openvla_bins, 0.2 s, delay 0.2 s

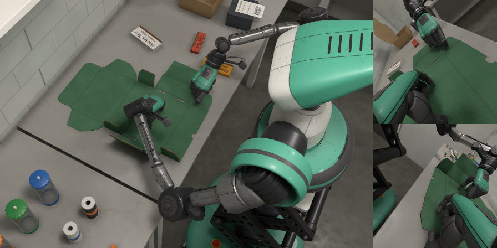R 64 -99 1611, -13 59 80, -52 64 -56, 26, tips 16 18 107, 16 74 108, 6 44 74, -10 40 66, -22 39 60. L -113 -21 1530, -8 51 86, -45 75 -49, 47, tips 14 -4 125, 15 -89 125, 6 -43 73, -10 -41 64, -22 -40 59. Base. Camera 1321, 6 -52 -85

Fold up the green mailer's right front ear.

129 124 122 128 128 128 63 128 128 128 128 128 128 128 128 128 128 128 128 128 128 128 128 128 128 128 128 128 132 128 128 128 128 128 128 128 128 128 128 128 128 128 128 128 128 128 128
